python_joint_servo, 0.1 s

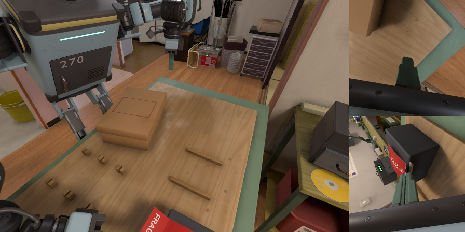R joints 111 38 -87 49 -41 41 26, 775 -267 106, 58 65 -49, -34 -35 -87, 0. L joints 142 55 -100 126 105 -90 -71, 405 230 163, -1 0 -100, -64 77 1, 0. Torso joints 361. Base. Camera 873 -297 477, -49 59 -64, 75 66 4
right.servo_j([1.933, 0.661, -1.514, 0.858, -0.721, 0.717, 0.456])
right.gripper.move(0.000)
left.servo_j([2.484, 0.959, -1.746, 2.198, 1.837, -1.563, -1.233])
left.gripper.move(0.000)
torso.move(0.361)
base.move(0.000, 0.000, 0.000)

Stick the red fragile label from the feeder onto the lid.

right.servo_j([1.932, 0.661, -1.519, 0.857, -0.725, 0.719, 0.459])
left.servo_j([2.484, 0.958, -1.746, 2.197, 1.838, -1.563, -1.233])
